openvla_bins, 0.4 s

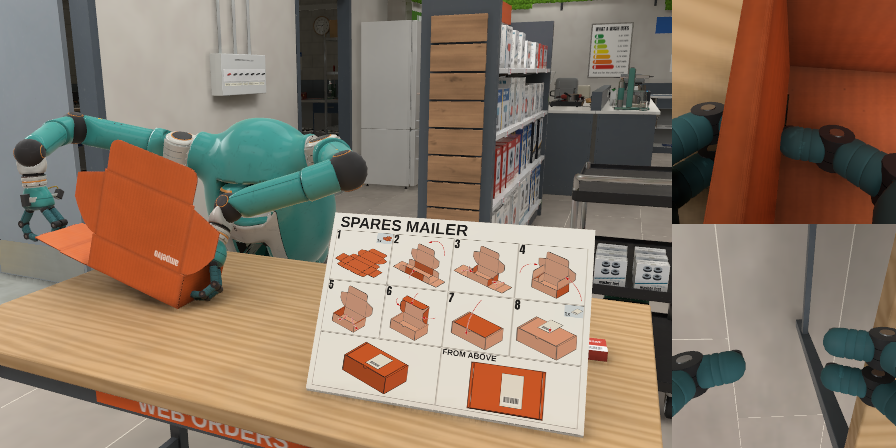R -771 47 1637, 7 98 19, 93 0 -36, 42, tips 0 -30 129, 12 29 131, -12 29 131. L -336 167 1405, -34 88 -34, -93 -26 26, 4, tips 0 6 128, 12 -16 130, -12 -15 129. Base. Camera 501, -1 -97 -24

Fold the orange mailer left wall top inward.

130 166 137 128 129 125 85 128 128 128 128 128 128 128 128 128 128 127 128 131 127 134 0 128 128 128 128 128 128 128 128 128 128 128 128
